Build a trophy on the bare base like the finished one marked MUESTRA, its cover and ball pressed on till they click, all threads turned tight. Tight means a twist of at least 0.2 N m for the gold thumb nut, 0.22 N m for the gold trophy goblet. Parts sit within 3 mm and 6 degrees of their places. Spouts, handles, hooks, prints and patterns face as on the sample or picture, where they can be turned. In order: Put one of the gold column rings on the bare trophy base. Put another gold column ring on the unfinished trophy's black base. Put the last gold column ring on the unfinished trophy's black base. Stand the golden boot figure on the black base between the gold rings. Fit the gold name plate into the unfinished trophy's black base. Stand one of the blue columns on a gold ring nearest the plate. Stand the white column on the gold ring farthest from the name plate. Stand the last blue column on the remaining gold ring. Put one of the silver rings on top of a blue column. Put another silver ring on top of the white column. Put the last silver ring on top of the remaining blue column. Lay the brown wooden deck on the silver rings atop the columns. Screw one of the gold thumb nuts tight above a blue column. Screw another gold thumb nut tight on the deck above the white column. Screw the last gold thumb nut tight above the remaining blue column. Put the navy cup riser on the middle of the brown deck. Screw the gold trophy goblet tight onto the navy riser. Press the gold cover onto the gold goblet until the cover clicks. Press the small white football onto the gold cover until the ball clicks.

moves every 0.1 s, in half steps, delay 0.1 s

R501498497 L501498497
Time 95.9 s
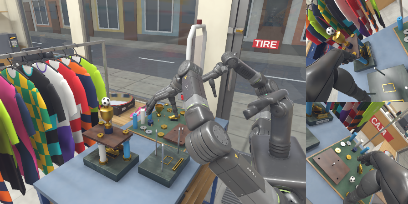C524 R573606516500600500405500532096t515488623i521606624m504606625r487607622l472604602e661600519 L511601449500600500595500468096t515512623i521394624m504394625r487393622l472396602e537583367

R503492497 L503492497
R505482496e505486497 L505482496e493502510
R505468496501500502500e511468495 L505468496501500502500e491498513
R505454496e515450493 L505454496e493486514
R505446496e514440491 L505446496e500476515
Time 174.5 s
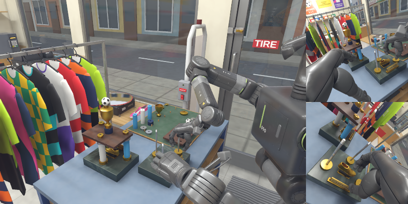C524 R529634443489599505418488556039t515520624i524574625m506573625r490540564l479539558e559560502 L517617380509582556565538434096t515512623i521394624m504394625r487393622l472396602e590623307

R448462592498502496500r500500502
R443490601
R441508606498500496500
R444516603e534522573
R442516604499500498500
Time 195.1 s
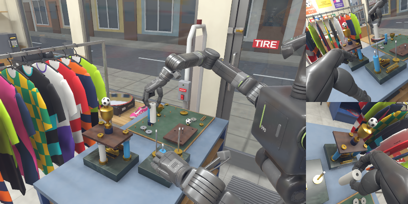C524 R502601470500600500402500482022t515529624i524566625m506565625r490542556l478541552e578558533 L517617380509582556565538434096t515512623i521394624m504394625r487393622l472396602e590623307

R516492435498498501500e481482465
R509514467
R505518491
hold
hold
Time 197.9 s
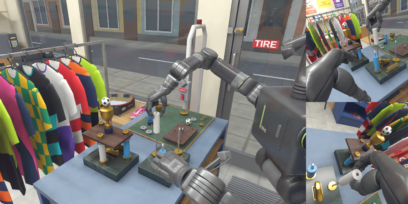C524 R505608458499600497402498481021t515529624i523566625m507565625r490543555l478542551e575559530 L518617380509582556565538434096t515512623i521394624m504394625r487393622l472396602e590623307

R502566504e491520504
R499560503t502515495i499490497m499495498e493518503
R503558501t501512497i499492498m499497499e492518502
R504562500e490524502
R504560500m500497499e490524502
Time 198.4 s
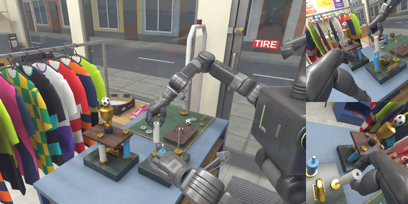C524 R505624459500600497402500481022t515529624i524566625m506564625r490543555l478542551e572565531 L517617380509582556565538434096t515512623i521394624m504394625r487393622l472396602e590623307

R503558501e489524501
R503554501e489524501
R503546501e491520500
R503538501
R503528501
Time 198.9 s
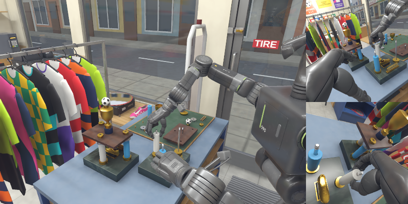C524 R505637459500600497402500481022t514529624i524566625m506565625r490543555l478542551e570570531 L517617380509582556565538434096t515512623i521394624m504394625r487393622l472396602e590623307

R503514501
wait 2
Rt501510497i499494498m500498499
R501498502t500503500i500498500m500499500
Rt500499500i500501500m500501500
Rt500499500i500501500m500501500
Rt500498500i500502500m500502500
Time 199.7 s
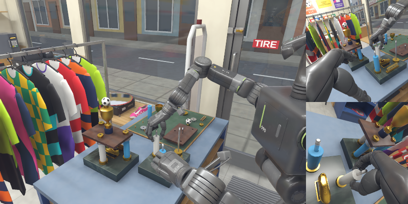C524 R505639459500600497402500481025t514527625i524567626m506566625r490543555l478542551e569571531 L517617380509582556565538434096t515512623i521394624m504394625r487393622l472396602e590623307

R503494501t500498500i500502500m500503500
R503480501t500495500i500505500m500506500r500499502l500499501
R503462505t501494500i500505500m500506500l501497503
R501448526r500500505l501497504
R498444554500502500500r500499504l501499505
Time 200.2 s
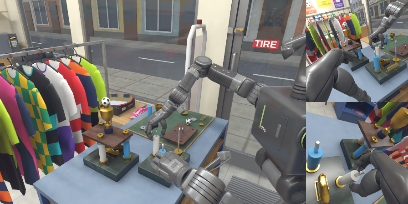C524 R505635459500600497402499481036t515521624i524573626m506572625r490542557l478540553e571569532 L517617380509582556565538434096t515512623i521394624m504394625r487393622l472396602e590623307

R495466588500504500500r500499507l500500503e547498549
R492492612500506500500r500499505e553512557
R493512622500506500500r500499503l500500502e555522558
R493514622500504500500r500500502e556526554
R493514622502504499500
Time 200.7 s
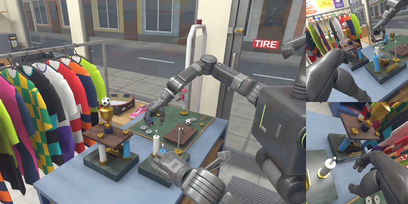C524 R503631482500600497401499484039t515520624i524574626m506573625r490540565l478539557e584572545 L517617380509582556565538434096t515512623i521394624m504394625r487393622l472396602e590623307

R492512621502506499500l501500501
R492512621503506501500l501500501
R492512621501506502500
R492512621l500500501e538520524
R492512621500506500500
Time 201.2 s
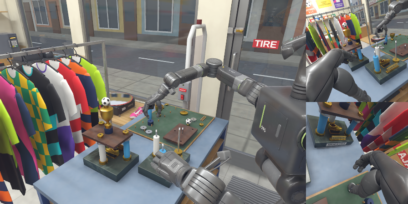C524 R501634512500600498401499489039t515520624i524574626m506573625r490540566l479539559e595579554 L517617380509582556565538434096t515512623i521394624m504394625r487393622l472396602e590623307

R494512620502506499500
R494512620502506499500
R492512621503504501500
R491512619503506501500e506510504
R491512619e497506499
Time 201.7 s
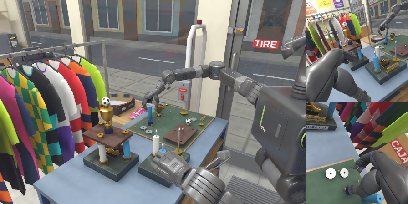C524 R498638542500600499400500493039t515520624i524574626m506573625r490540566l478539560e599583557 L517617380509582556565538434096t515512623i521394624m504394625r487393622l472396602e590623307

R492510616502506499500
R493512613
R493512604503504501500
R497514579503504501500
R498514547
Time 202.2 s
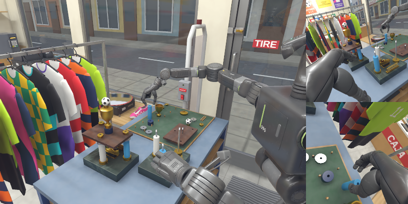C524 R496642570500600500400500497039t515520624i524574626m506573625r490540566l478539560e595587555 L517617380509582556565538434096t515512623i521394624m504394625r487393622l472396602e590623307

R500510520
hold
hold
hold
hold
hold
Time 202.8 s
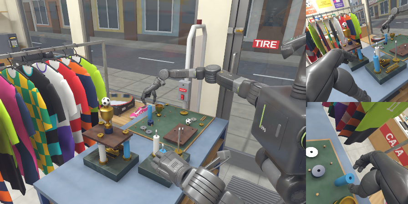C524 R495644574500600500400500498039t515520624i524574626m506573625r490540566l478539560e593588554 L517617380509582556565538434096t515512623i521394624m504394625r487393622l472396602e590623307

hold
R502496495
hold
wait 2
R504510498
R505526497
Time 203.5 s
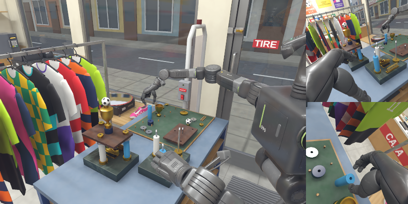C524 R495644574500600500400500498039t515520624i524574626m506573625r490540566l478539560e593588554 L517617380509582556565538434096t515512623i521394624m504394625r487393622l472396602e590623307

R505536497
R504534498
R504520498
R504506498
hold
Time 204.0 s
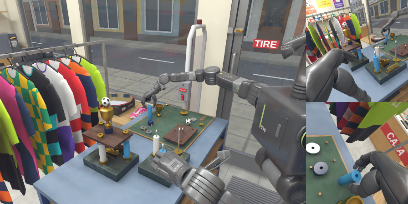C524 R496651573500600500400500498039t515520624i524574626m506573625r490540566l478539560e593590554 L517617380509582556565538434096t515512623i521394624m504394625r487393622l472396602e590623307

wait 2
Rt500506500i500494500m500495500
Rt500512500i500488500m500489500
Rt500509500i500491500m500491500
Rt500505499i499497499m500498499r500500499l500500499
Rt501512496i499495498m500498498r500500497l501500498
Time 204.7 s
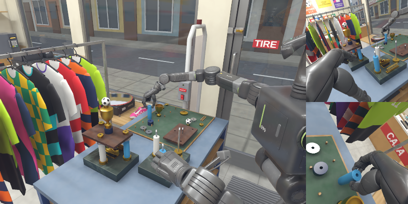C524 R496651574500600500400500498024t515526625i524566626m506565626r490540566l478539560e593590554 L517617380509582556565538434096t515512623i521394624m504394625r487393622l472396602e590623307

Rt502514496m500497498l501500497
Ri499494498m500495498r500500497
Rt501512497i499491498m500493498r500500497l501500498
Rr500500497l501500498
Rt501513497m500494498r500500497l500500498
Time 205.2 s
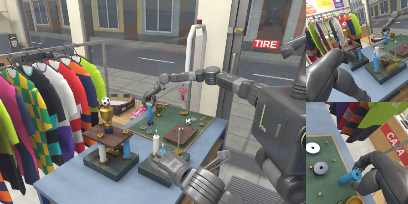C524 R496651573500600500400500498023t515528624i524566626m506566625r490540562l479539556e593590554 L517617380509582556565538434096t515512623i521394624m504394625r487393622l472396602e590623307

hold
R501494497i498493498r500501497l500500498
R501478497
R502458495e504482500
R508434483r500501498l500501499e518470505
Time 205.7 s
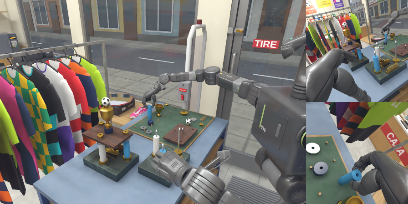C524 R496649573500600500400500498023t515528624i524566626m506565625r490541558l479539553e594589554 L517617380509582556565538434096t515512623i521394624m504394625r487393622l472396602e590623307

R515422465
R524428434500498500500
R532440406500496500500t502516496i499491498m500494498r499501499l500501499
R538452392500494500500t502518495i499490497m500493498
R537454390500494500500t502519494i499489497m500492497l500501499
